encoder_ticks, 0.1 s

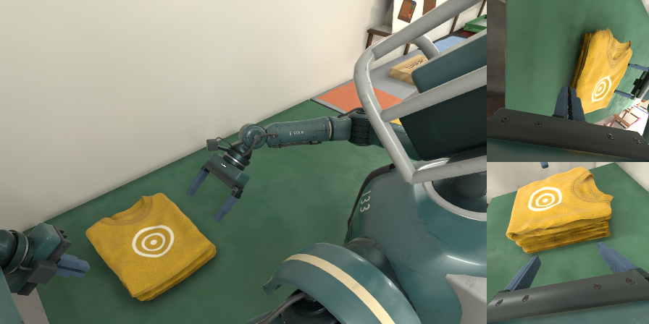R joints 74 18 -80 83 -79 50 -36, 493 110 48, 0 77 -64, 100 0 0, 109. L joints 55 65 -36 74 103 -103 -170, 470 417 89, 3 -54 -84, 4 -84 54, 4. Torso joints 258. Base. Camera -24 410 638, 61 -50 -62, -65 -76 -1
2885,2255,1142,2992,1150,2613,1634,109,2678,2788,1638,2889,3221,879,118,4,258,0,0,2048

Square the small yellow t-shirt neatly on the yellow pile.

2885,2255,1142,2992,1151,2613,1634,109,2666,2769,1631,2865,3202,899,95,7,258,0,0,2048
